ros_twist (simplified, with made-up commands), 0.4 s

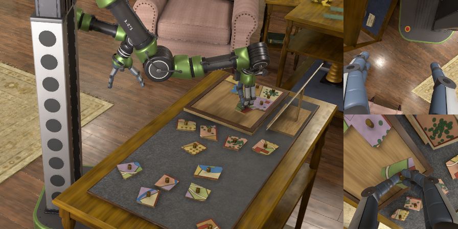R 615 -120 882, 7 1 -100, 40 -91 2, 4, tips 0 -11 145, 12 10 146, -12 10 146. L 128 221 739, 16 0 -99, -99 0 -16, 126, tips 0 75 145, 12 -74 147, -12 -74 147. Base. Camera 345 -1796 1826, 0 85 -52, 100 4 6

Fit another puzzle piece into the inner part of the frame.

right_twist: {linear: {x: 0.031, y: 0.231, z: -0.035}, angular: {x: -0.04, y: 0.13, z: 0.53}}
right_gripper: {position: 0.002}
right_thumb: {thumb_x: 0.000, thumb_y: 0.000, thumb_z: 0.000}
right_index: {index_x: 0.000, index_y: 0.000, index_z: 0.000}
right_middle: {middle_x: 0.000, middle_y: 0.000, middle_z: 0.000}
left_twist: {linear: {x: 0.000, y: 0.001, z: 0.000}, angular: {x: 0.00, y: 0.00, z: 0.00}}
left_gripper: {position: 0.126}
left_thumb: {thumb_x: 0.000, thumb_y: 0.000, thumb_z: 0.000}
left_index: {index_x: 0.000, index_y: 0.000, index_z: 0.000}
left_middle: {middle_x: 0.000, middle_y: 0.000, middle_z: 0.000}
cmd_vel: {linear: {x: 0.000, y: 0.000}, angular: {z: 0.000}}
